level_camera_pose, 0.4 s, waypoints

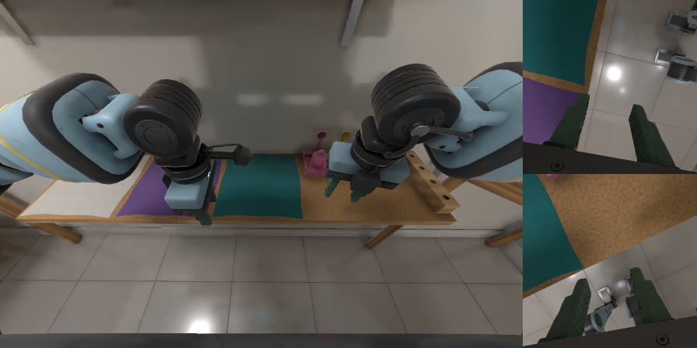R 173 309 217, 0 100 10, 97 2 -25, 44. L -111 321 187, 0 100 0, 0 0 -100, 44. Base. Head 0 49. Camera 437, 0 75 66, 100 0 0
R543577304500600510597502475044 L472580297500600500500500400044 B500500500 E500500

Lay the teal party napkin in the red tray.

R535581314501600505574503433044 L472584314500600500500500400044
